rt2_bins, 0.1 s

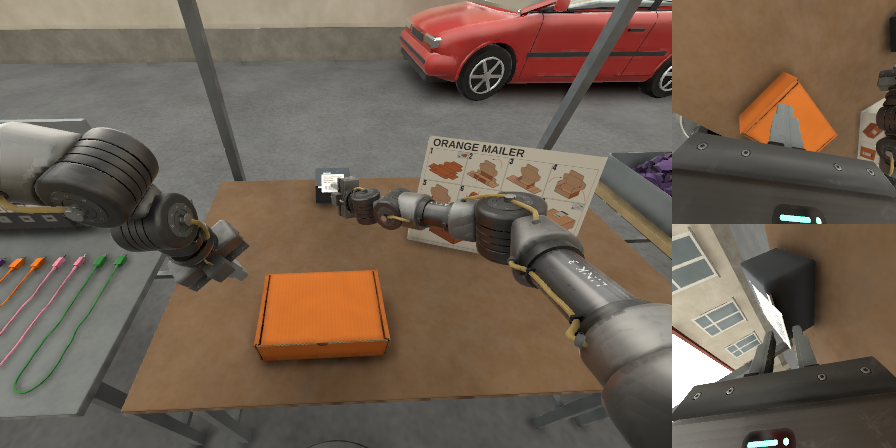R 818 -69 83, 86 32 -40, -43 1 -90, 26. L 458 148 176, 27 -24 -93, 52 -78 35, 0. Base. Camera 132 -8 614, 71 -7 -70, -9 -100 0

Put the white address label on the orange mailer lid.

0 128 128 128 128 128 128 196 128 128 128 128 128 128 255 128 128 128
